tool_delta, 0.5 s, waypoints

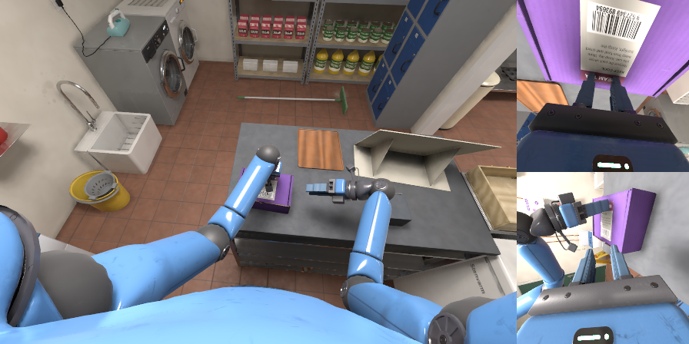R 193 694 380, -86 44 25, 49 86 15, 30. L 43 771 492, 5 96 27, -98 0 18, 30. Base. Camera 866, 0 83 55, 100 0 0

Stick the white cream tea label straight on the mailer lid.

R500500500 L538500496500501500500 B500500500
